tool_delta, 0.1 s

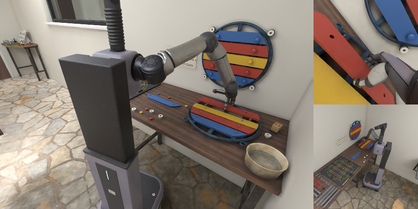R 458 524 855, 0 100 0, 63 0 78, 53, tips 13 7 105, 17 72 105, 3 72 105, -11 73 102. Base. Camera 594, 0 51 86, 100 0 0

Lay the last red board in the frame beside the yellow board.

R501500504500499499485t500518498i500490499m500493499r500498500 B500500500
